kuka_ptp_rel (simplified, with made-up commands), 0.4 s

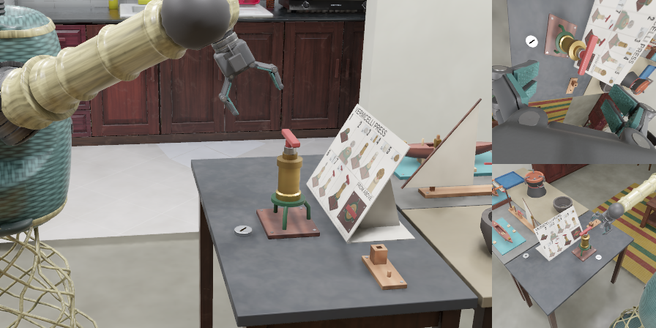R joints 130 46 67 130 85 83 -1, 632 -160 346, 47 -16 -87, 86 -11 49, 112. Torso joints 596. Camera 78 -1743 791, 30 89 -34, 95 -31 2

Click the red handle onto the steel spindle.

PTP_REL {A1 0.01, A2 0.15, A3 -0.05, A4 0.19, A5 -0.07, A6 0.00, A7 0.05}
